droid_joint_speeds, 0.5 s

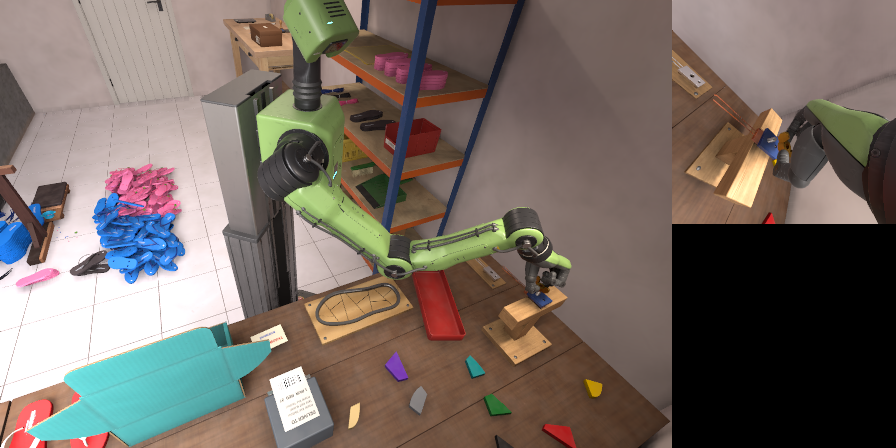R joints 45 -8 86 -89 -42, 679 -94 213, 23 -29 -93, 78 62 0, 5, tips 18 32 106, 19 60 108, 6 44 65, -10 42 57. Torso joints 693. Base. Camera 321 -706 831, -19 73 -66, 96 29 4

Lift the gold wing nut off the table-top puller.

[-0.30, 0.12, 0.30, 0.01, 0.08, 1.00, 0.000, 0.000, 0.000, 0.000, 0.000, 0.000, 0.000, 0.001, -0.003, 0.000, 0.002, -0.002, 0.000, 0.000, 0.000, 0.000]
